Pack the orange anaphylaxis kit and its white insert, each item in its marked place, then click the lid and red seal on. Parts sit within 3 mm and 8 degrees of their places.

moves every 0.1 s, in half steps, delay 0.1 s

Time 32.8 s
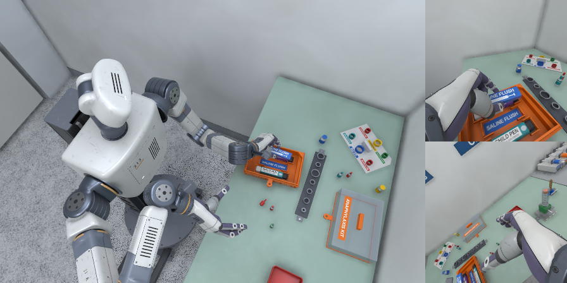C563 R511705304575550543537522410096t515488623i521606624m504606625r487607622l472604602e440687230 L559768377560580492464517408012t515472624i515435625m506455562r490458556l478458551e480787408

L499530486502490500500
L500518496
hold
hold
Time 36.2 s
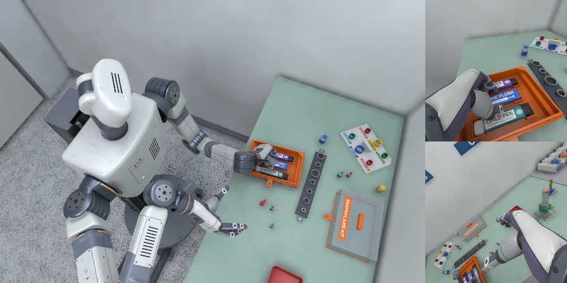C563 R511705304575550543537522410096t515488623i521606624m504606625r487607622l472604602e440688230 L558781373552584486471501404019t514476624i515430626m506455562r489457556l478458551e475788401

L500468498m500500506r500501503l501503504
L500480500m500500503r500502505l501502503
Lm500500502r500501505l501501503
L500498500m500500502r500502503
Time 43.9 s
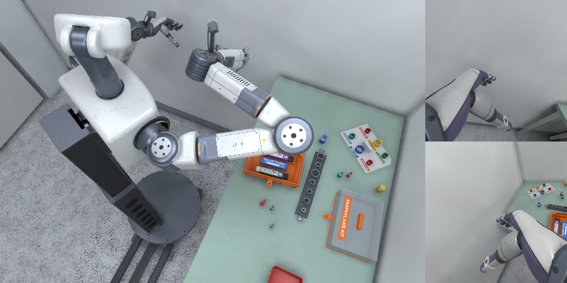C563 R508682438489550586598522499096t515488623i521606624m504606625r487607622l472604602e548664340 L452733508574567497496500400096t515512623i521394624m504394625r487393622l472396602e372763451

B502501568
B503501563
B503501558
B502500552
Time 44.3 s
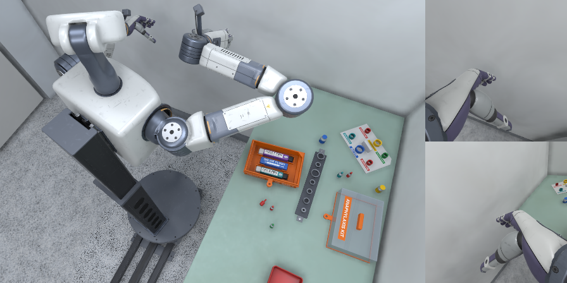C563 R493682456472550582596522519096t515488623i521606624m504606625r487607622l472604602e551664369 L423733513573567512517500401096t515512623i521394624m504394625r487393622l472396602e357763441

B501500548
B501501542
B501500536
B501500529
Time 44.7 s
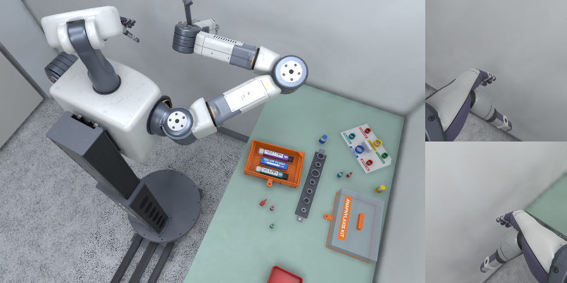C563 R480682467461550577592522532096t515488623i521606624m504606625r487607622l472604602e550664390 L404733514571567522530500405096t515512623i521394624m504394625r487393622l472396602e347763432

B501500523
B501500516
B500500510
hold
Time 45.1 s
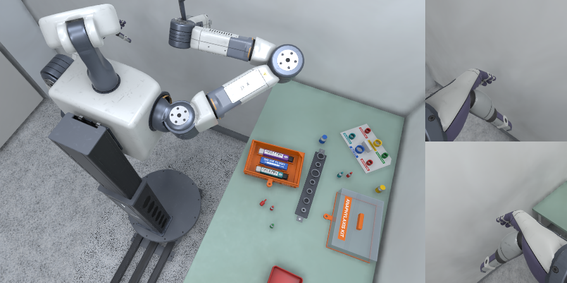C563 R475682471456550575590522538096t515488623i521606624m504606625r487607622l472604602e549664400 L395733513569567527536500407096t515512623i521394624m504394625r487393622l472396602e343763428

hold
hold
hold
hold
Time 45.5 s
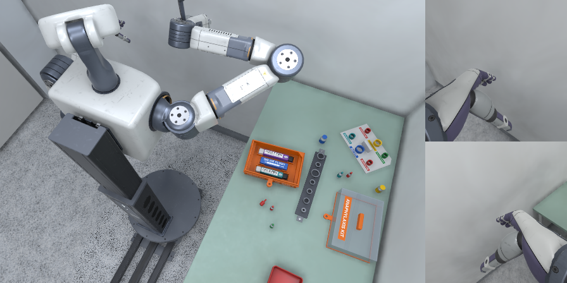C563 R474682471456550575590522538096t515488623i521606624m504606625r487607622l472604602e549664401 L395733513569567527536500407096t515512623i521394624m504394625r487393622l472396602e343763427

hold
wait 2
Ri499500500m500490500r500497501
Ri497500500m500466493r500476499l501488505
Ri495500500m501445471r501442481l504457504
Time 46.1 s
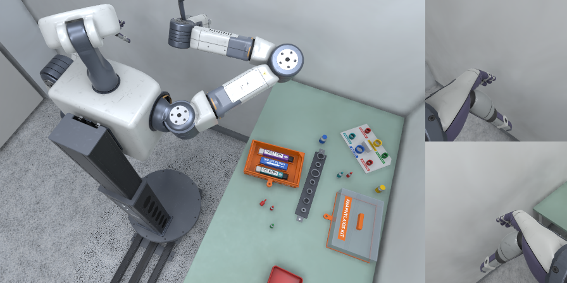C563 R474682471456550575590522538096t515488623i521606624m504604625r487606622l472604602e549665401 L395733513569567527536500407096t515512623i521394624m504394625r487393622l472396602e343763427

Ri495500500m502452457r502441455l507438480
Rm501475462r502464451l505451456
Rr501490469l503480458
Rm501498493l500499477
